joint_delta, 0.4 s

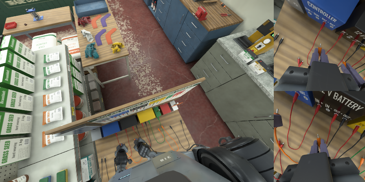R joints -18 15 -73 87 33 -46 5, 98 27 109, 25 20 -95, 62 -79 0, 11. L joints -31 29 -57 104 48 -51 39, 107 163 139, 26 9 -96, 33 -95 0, 11. Torso joints 753. Base. Camera 213 -19 1060, 34 -12 -93, -33 -94 0

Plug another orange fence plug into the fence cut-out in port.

R466502480580679429493489 L498544460574513458431489 B500500500
